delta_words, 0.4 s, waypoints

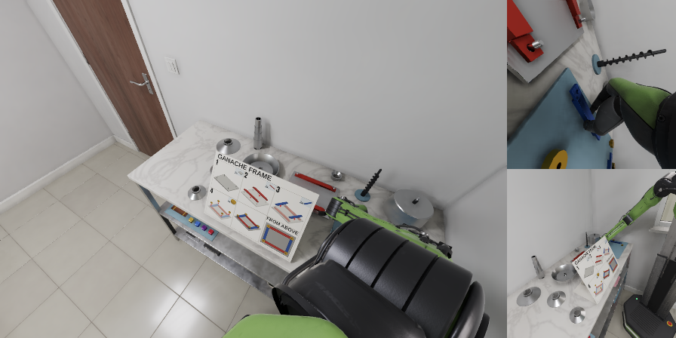R 451 783 384, 50 78 -38, 61 0 79, 6, tips 15 32 124, 15 61 126, 6 44 68, -10 41 59. Base. Head -38 48. Camera 805, 0 74 67, 100 0 0

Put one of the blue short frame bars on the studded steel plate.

R up 28 away 2 tipnear 1 ccw 7 tipright 2 close 6t501511497i502487496m500500495r500502496
